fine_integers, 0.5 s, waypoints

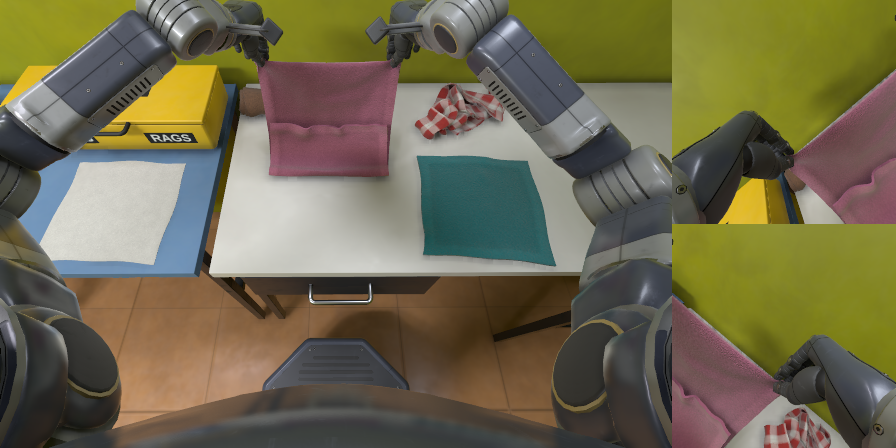R 663 -113 1027, 31 7 -95, 93 18 32, 0, tips 15 37 125, 20 51 126, 3 50 126, -13 47 122, -28 49 109. L 662 144 1028, 32 -6 -95, -93 17 -33, 0, tips 14 -39 125, 20 -52 126, 4 -50 126, -13 -47 121, -28 -49 109. Base. Head 0 62. Camera 99 0 1399, 47 0 -88, 0 -100 0
66306,-11275,102698,18568,22469,3749,0,1469,3682,12544,2009,5096,12574,255,4983,12556,-1292,4679,12170,-2791,4897,10929,66151,14375,102766,-18609,22354,-3775,0,1418,-3916,12503,2039,-5226,12619,352,-5045,12581,-1292,-4707,12140,-2767,-4939,10943,0,0,0,-14,10827

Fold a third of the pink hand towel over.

66713,-11310,111210,17616,21926,5193,0,1869,6954,11066,1935,3233,11766,439,4138,12105,-1292,4672,12170,-2782,4894,10929,66713,14424,111278,-17716,21755,-5092,0,1873,-7062,11055,1879,-3316,11761,470,-4131,12092,-1290,-4746,12165,-2758,-4935,10943,9,-9,1,-14,10811
